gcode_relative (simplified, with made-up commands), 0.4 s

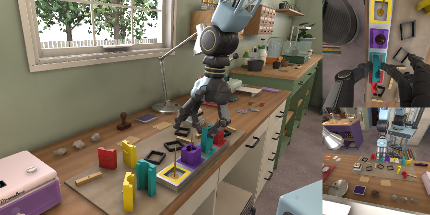R 587 41 113, 5 4 -100, 89 46 6, 16, tips 0 -20 175, 30 95 176, 0 20 177, -30 108 170. Camera 32 463 415, 86 -40 -32, -42 -91 1

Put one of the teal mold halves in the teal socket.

G91 G1 X0.1 Y-2.3 Z-5.1 A-0.8 B-0.2 C-0.3 S1.4
